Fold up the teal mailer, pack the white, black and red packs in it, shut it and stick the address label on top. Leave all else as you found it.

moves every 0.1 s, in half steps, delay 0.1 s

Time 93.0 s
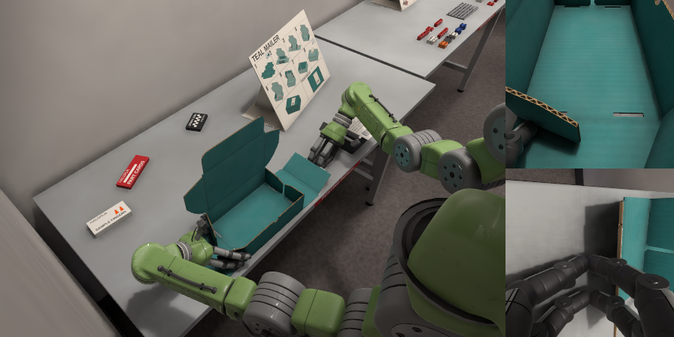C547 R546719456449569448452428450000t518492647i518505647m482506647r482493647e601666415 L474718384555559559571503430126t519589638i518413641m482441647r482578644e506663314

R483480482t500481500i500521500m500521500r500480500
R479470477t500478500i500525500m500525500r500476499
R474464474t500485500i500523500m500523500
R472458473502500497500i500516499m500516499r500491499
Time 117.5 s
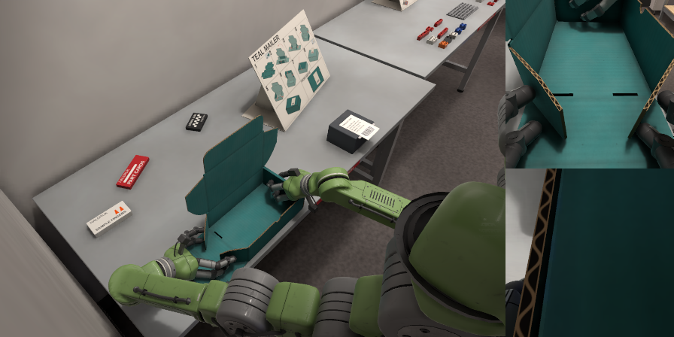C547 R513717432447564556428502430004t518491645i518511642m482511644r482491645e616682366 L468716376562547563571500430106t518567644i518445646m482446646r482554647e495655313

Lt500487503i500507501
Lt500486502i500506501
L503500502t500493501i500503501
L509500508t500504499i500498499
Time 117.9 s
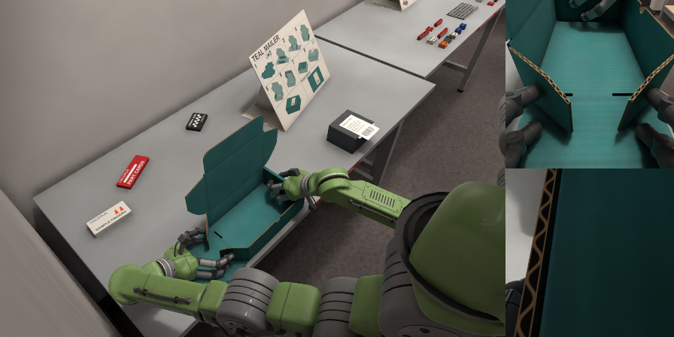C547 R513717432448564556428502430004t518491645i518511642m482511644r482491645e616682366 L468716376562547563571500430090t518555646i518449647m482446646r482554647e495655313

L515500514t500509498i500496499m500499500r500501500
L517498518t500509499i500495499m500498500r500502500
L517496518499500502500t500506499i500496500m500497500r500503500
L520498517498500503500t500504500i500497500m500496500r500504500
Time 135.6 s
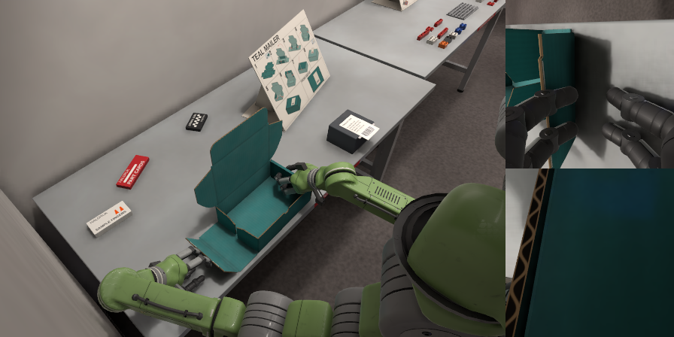C547 R519717439449563559428507430004t519490646i518510642m482509643r482489646e619682365 L461714364548568555454573449038t518528647i518474646m482474646r482526646e504665308

L532458535492500505500i500489499m500489499
Ri499490496m499476485r499521489 L532458535494500506500i500493500r500501500
L532460535494500506500i500497500e523500512
L531464536494502506500i500499501m500499501e519500515
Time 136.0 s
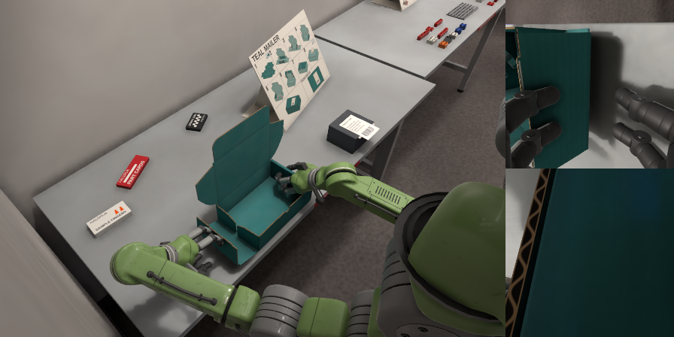C547 R519717439448563558429506430004t519490646i518510642m482508643r482489646e619682365 L467706371545573552451568446049t518530647i518465646m482465645r482530647e510664310

L531470536492502505500i500500501m500500501e516498515
L531476536494500506500i500501501m500501501
L530482535495500504500i500501501m500502501
L526488533495500504500i500501501m500502501
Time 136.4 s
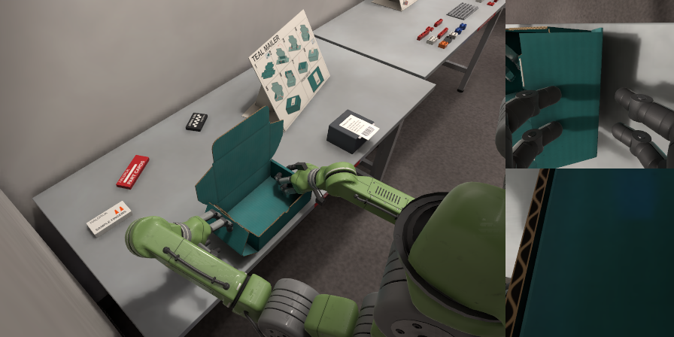C547 R519717439449563559428506431004t519490646i518510642m482508643r482489646e619681365 L473700379542577547448563443046t518530647i518468646m482467646r482530647e514664313

L525494532495500504500i500501501m500502501
L527500532495500504500i500501501m500502501
L529506533i500501501
L527510532498500503500i500501500
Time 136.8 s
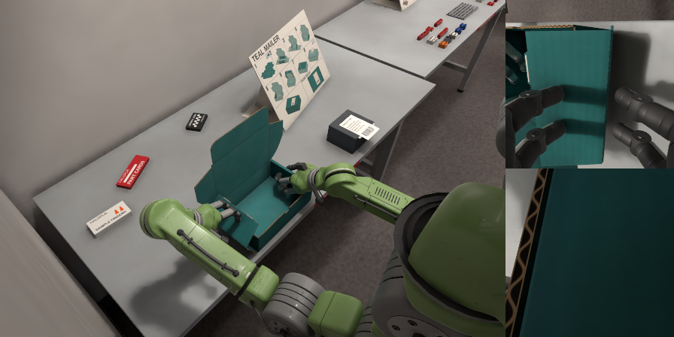C547 R519717439449562559428507431004t519490646i518509642m482509643r482489646e619682365 L478700385540580545447561441045t518530647i518469647m482469647r482530647e516665315

L526512530498500503500i500501500m500501500
L522512528496500502500
Rt500513494m500477486 L520514524496500502500i500501500m500501499
L518516521495500504500m500502499
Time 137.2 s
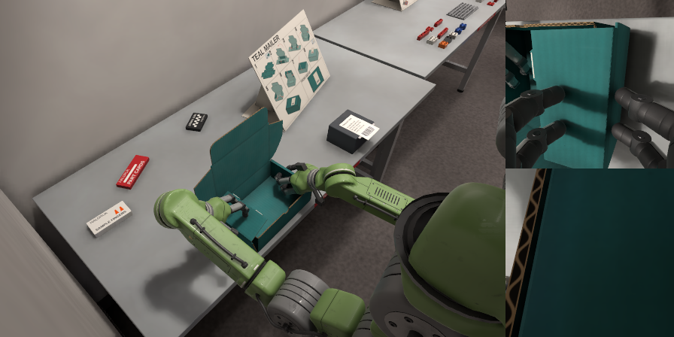C547 R519717439450562560428507431004t519490646i518509642m482509643r482489646e619682365 L482703390539581544446559440044t518530647i518469647m482469647r482530647e518666317

L516516515497500505500
L509510508
Li500502499
hold
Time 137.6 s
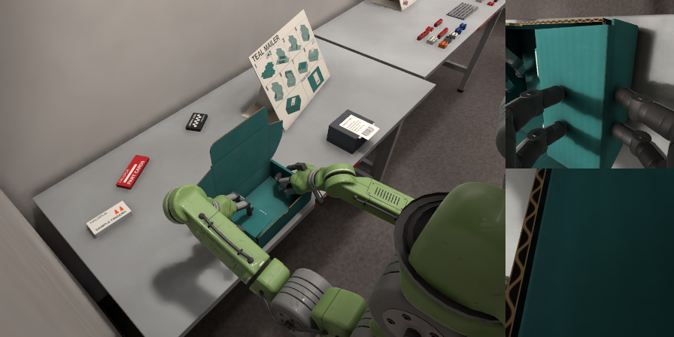C547 R519717439450562560428507431004t518490646i518509642m482509643r482489646e619682365 L484705392537582542445557439045t518530647i518469647m482470647r482530646e519667318

hold
L503504499500498514500t500495500i500501500m500501500r500496500
L504506498502496530500m500501500r500495500
L505504496505494536500t500495500i500501500m500499500r500495500
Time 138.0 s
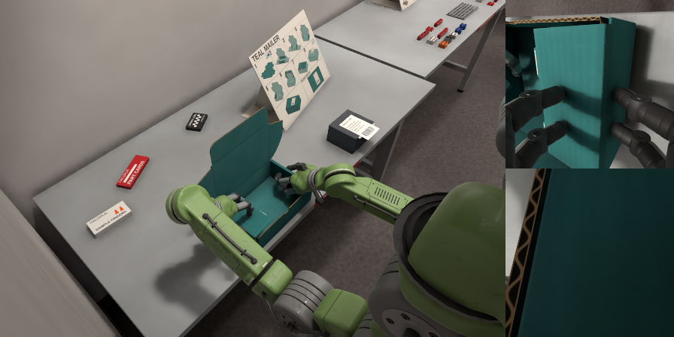C547 R519717439450562560428507431004t518490646i518509642m482509643r482489646e619682365 L484706392529585544440552439042t519526647i518468647m482471647r482527646e523669316

L504502498507494538500t500501500i500501500m500499500r500495500
L504502498505494536500t500499500i500502500m500502500r500499500
L504502498505492536500t500494498i500510498m500510498r500493498
L504500498507490538500
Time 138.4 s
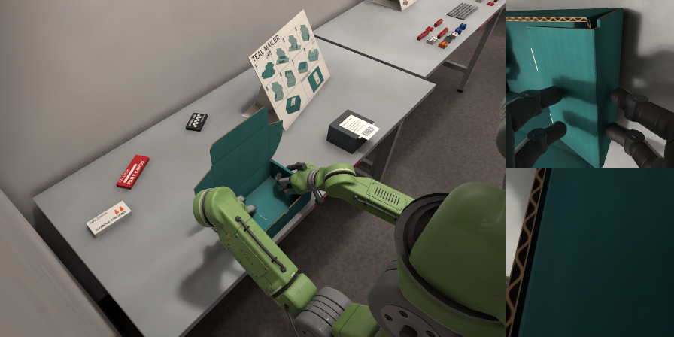C547 R519717439450562560428507431004t518490646i518509642m482509643r482489646e619682365 L483706391505588548432538437039t518524646i518469647m482473646r482523646e533675310

L504500500507490538500r500494498
Rm500476485 L506498502508490536500t500496499i500508498m500504499r500494498
L506498502508488536500t500496500i500507499m500503500
L506500502511486535500r500495499
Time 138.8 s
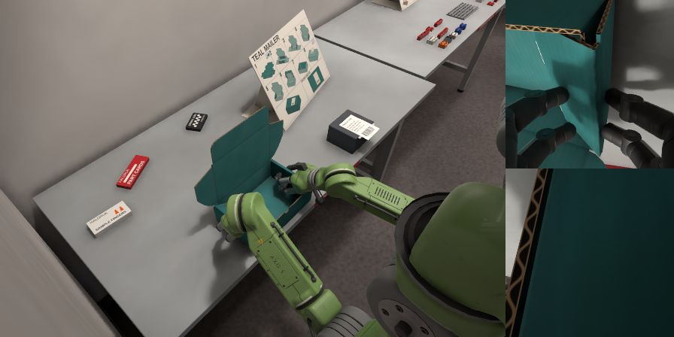C547 R519717439449562560428507431004t518490646i518509642m482509643r482489646e619682365 L483706391479583552429523434029t519519645i518475645m482481644r482518645e542679302

L503500502511486535500t500496500m500502500
L503500502512484534500t500495499i500507499m500503499r500496500
L503500502512484534500t500494499i500509499m500505499r500495500
L505500503512484534500t500493498i500510498m500506498r500493498
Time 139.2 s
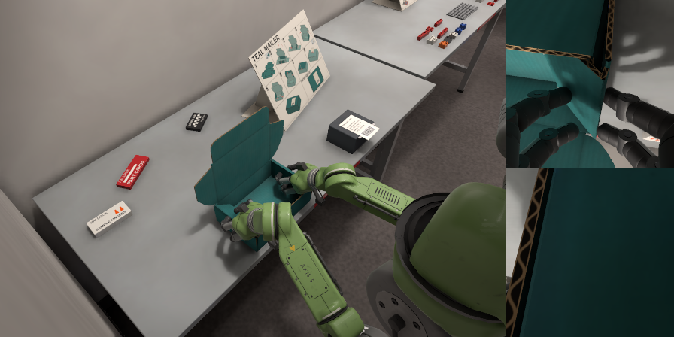C547 R520717439450562560427507432004t518490646i518509642m482508643r482489646e618682365 L483705392452569554433511427022t519516645i518478646m482485644r482513644e549681294

L502500504515484533500t500492498i500511498m500507499r500492498
L503500502520488529500t500491497i500512496m500507498r500492497
L502500501520494524500t500494499i500508498m500502500r500498500
L495504508506498513500t500497500i500503500m500497502r500503502
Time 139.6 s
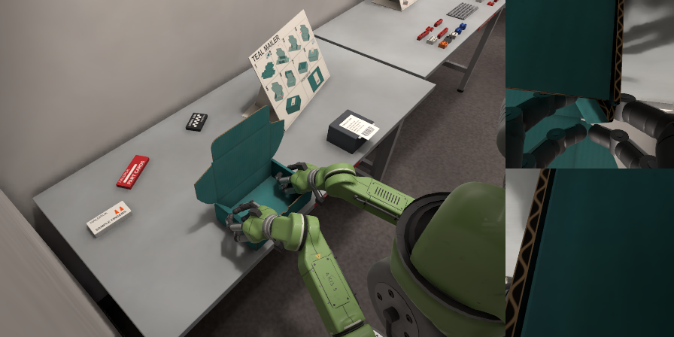C547 R520717440450562560427507432004t518490646i518509642m482508643r482488646e618682365 L483704392437553557437507423015t519513645i518482645m482491643r482506642e552682286

L484510518490502501500t500499500i500500501m500495502r500506502
L478512524480502494500t499500500i500499501m500494502r500506502
Ri499492497r499523489 L479516522478502493500i500499501m500495502r500505502
L487520513t499500500i500499500m500496501
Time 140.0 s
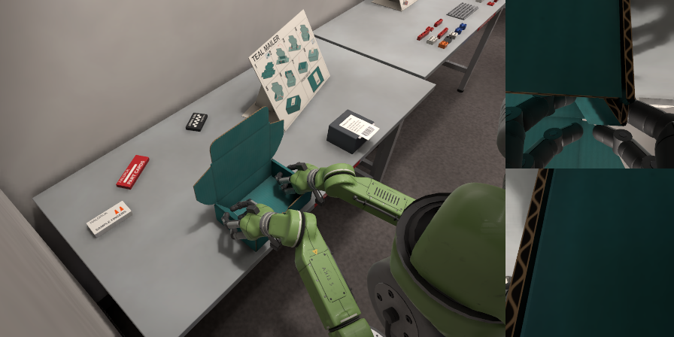C547 R520717440450562560427507432004t518489646i518509642m482508643r482489646e618682365 L480707396439560551435499424019t518514646i518479646m482484645r482513645e549683294

L495526504494500498500m500497501r500503501
L498530499t501501500
L497528498i500501500m500498500
L498526496r500501500
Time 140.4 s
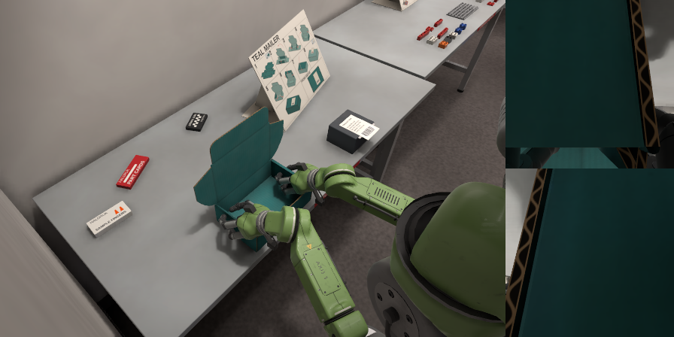C547 R520717439450562560427507432004t518489646i518509642m482508643r482489646e618682365 L479712396439561551435499424024t519515646i518475646m482482646r482515646e549683295

L496522495
L498516496
L498510496t500506501i500506500m500498501r500506501
Li500507500
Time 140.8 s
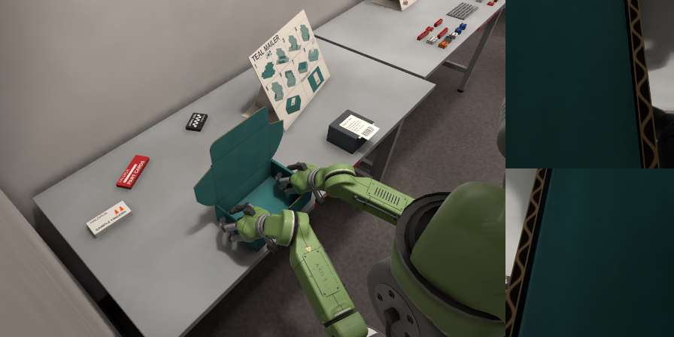C547 R520717439450562560427507432004t518489646i518509642m482508643r482489646e618682365 L479713396439561551435499424027t519516646i518473647m482481646r482517646e549683294

Li500508500m500498501
Li500509499
Li500510499
R500500500500500500500 L500500500500500500500i500510499
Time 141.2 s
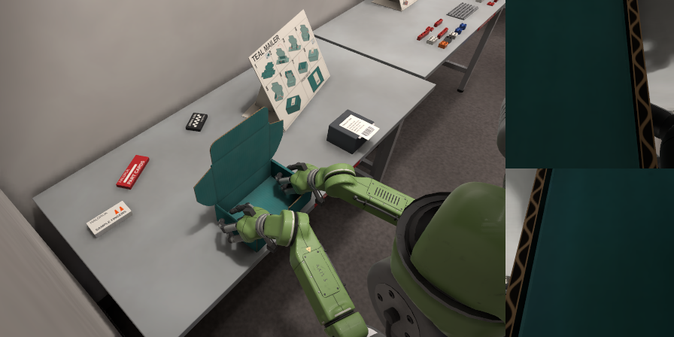C547 R520717439450563560427507432004t518489646i518509642m482508643r482489646e618682365 L479713396439561551435499424030t519521647i518475647m482479647r482521647e549683294

Li500511499
Rm499477487 Li500510498
Ri499490496 Li500509498
hold
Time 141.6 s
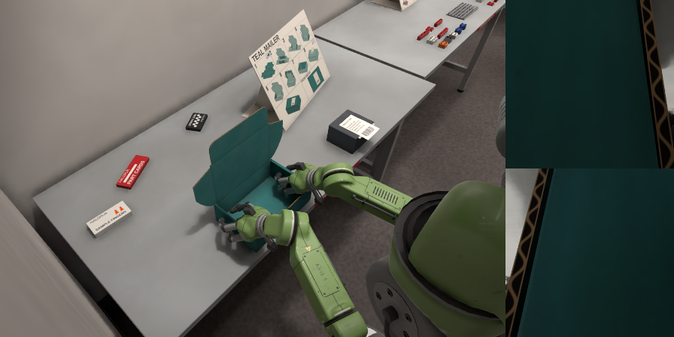C547 R519717439451563560427508432004t518490646i518510642m482509643r482489646e618682366 L479713396439561551435499424027t519521647i518478648m482479647r482521647e549683294

R504504500t500518490i499483491m500469479r499529483 L498504496i500509497
R508512503503496507500t500528483i500471481m500459467r500541471 L494508494497498501500
R511518502504494509500t500528482i500470480m500459465r500541469 L492512490494498501500
R511520502
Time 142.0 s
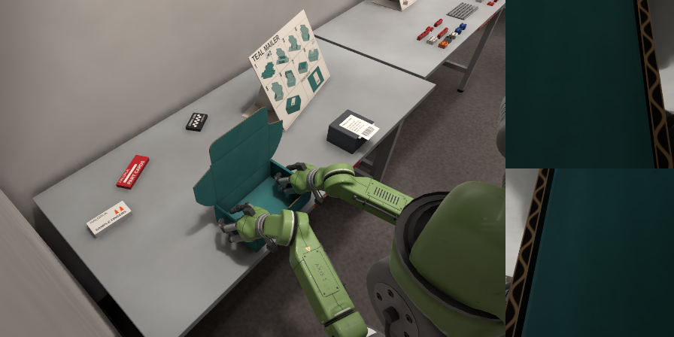C547 R519717439449562560427507432003t518491645i518509641m482509643r482490646e618682365 L479713396439561550436499424028t519521647i518477647m482479647r482521647e549683295

R511520502t500530480m500463474r500542467
Li500510497
Li500511497
Lt500496500i500504499m500504500r500496500
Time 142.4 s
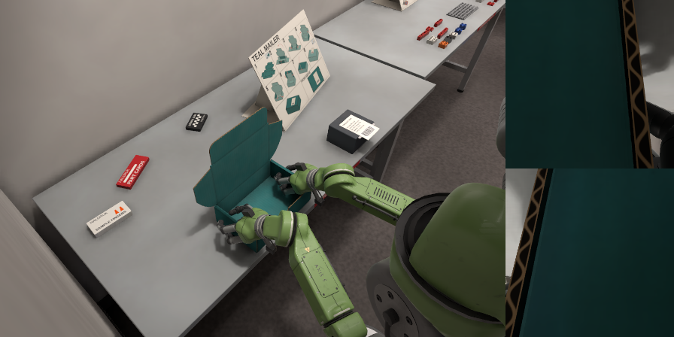C547 R519717439450562560427507432002t518491645i518509641m482509643r482491646e618682365 L478714395439562550436498424027t519521647i518478646m482479647r482521647e549683295

Lt500495500i500501500m500505500r500495500
L498506496t500495500i500501500m500506500r500495500
Lt500495500i500501500m500506500r500495500
Lt500495500i500501500m500501500r500495500
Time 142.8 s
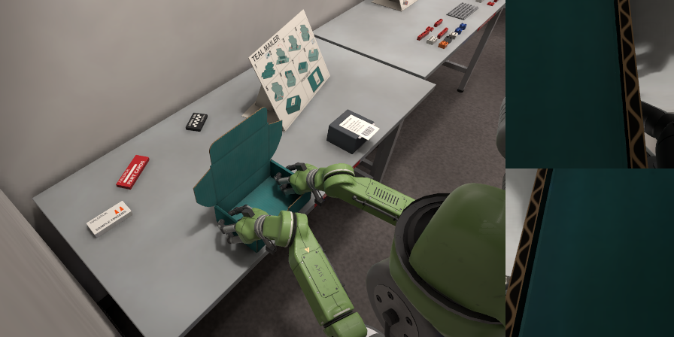C547 R519717439450562560427507432002t518491645i518509641m482509643r482491646e618682365 L478714395439562550436498424024t519515647i518475647m482483647r482516647e549683295

Lt500495500i500501500r500495500
Lt500495500i500501500r500495500
Lt500495500i500501500m500501499r500495500
L498506499t499500500i500501500r500495500
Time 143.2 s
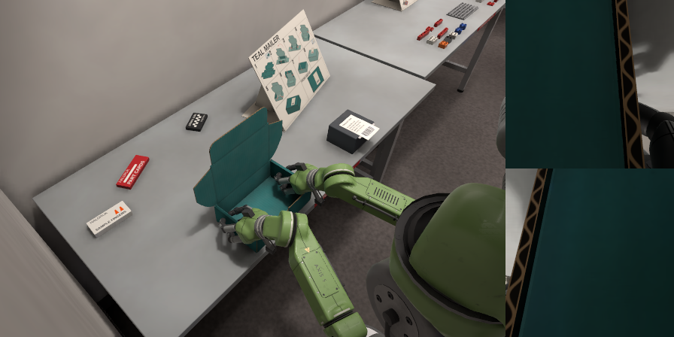C547 R519717440450562560427507432002t518491645i518509641m482509643r482491646e618682365 L478714395439562550436498423021t519510647i518473647m482481647r482509647e549683295

Li500501500r500494500
L500508500t500490495i500515496m500516494r500487494
Lt500476487i500534486m500534483r500470481
L500510500t500467479i500548473m500547469r500457465
Lt500468478i500545473m500547467r500457464
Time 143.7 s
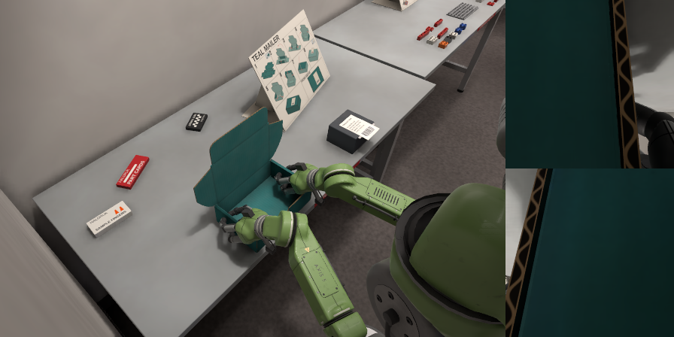C547 R519717440450562560427507432002t518491645i518509641m482509643r482491646e618682365 L478714395439562549436497423012t518507646i518478646m482484646r482506646e549683295

Li500541475
L503508499r500460466
L503510499r500460467
L503512499
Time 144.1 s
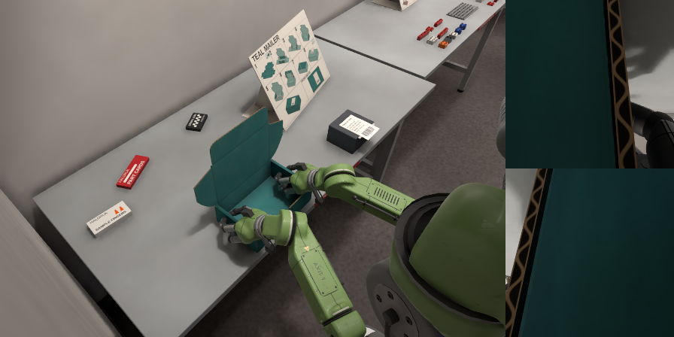C547 R519717440450562560427507432002t518491645i518509641m482509643r482491646e618682365 L478715395438562548436496423007t518505645i518482645m482485646r482505645e548683295

L503514499
L503516499
L503518499
hold
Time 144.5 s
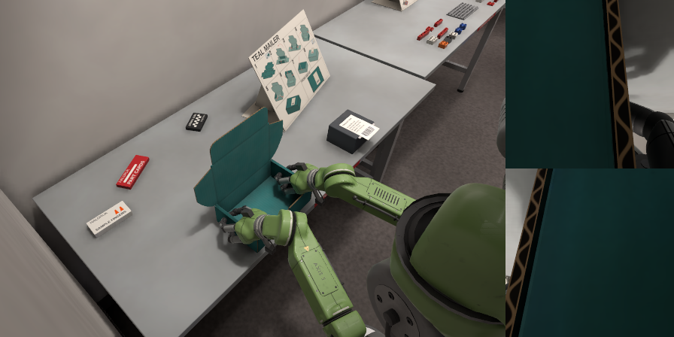C547 R520717440450562560427507432002t518491645i518509641m482509643r482491646e618682365 L478715395438562548436496423006t518505645i518482645m482485646r482504645e548683296

hold
L503520499t501473483i500535479m500542472r500464473
L503522499t501477486i500529484m500537478r500469479
L503526499t501480488i500527486m500533482r500471481
L503530499t501482490i500524488m500530485r500474484
L503534499t501483491i500522489m500528486r500476485
